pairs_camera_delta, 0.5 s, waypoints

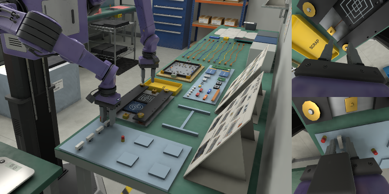R -154 95 1080, -4 90 43, 90 22 -39, 31. L 10 -89 1370, -4 90 43, -98 5 -20, 40. Base. Camera 597, 4 -90 -44

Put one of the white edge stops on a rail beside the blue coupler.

R: position x=+0 y=+2 z=+1 rotation rx=+0.0 ry=+0.1 rz=-0.1 grip=-31 | L: position x=+0 y=+0 z=+0
